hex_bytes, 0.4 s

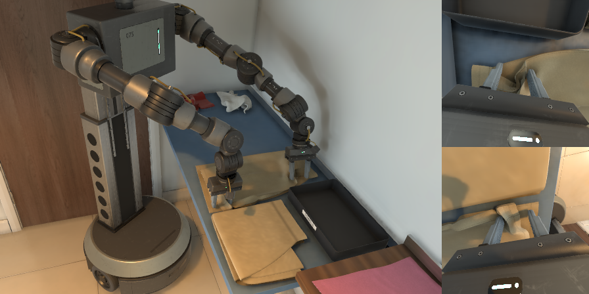R 51 896 982, -5 99 13, -93 0 -36, 52. L 359 895 1153, 6 96 -28, -97 0 -23, 52. Base. Camera 924, 3 56 83, 100 -5 0

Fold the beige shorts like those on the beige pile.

78B7E463B7F586B81787380B84C63C80080080086F800800800
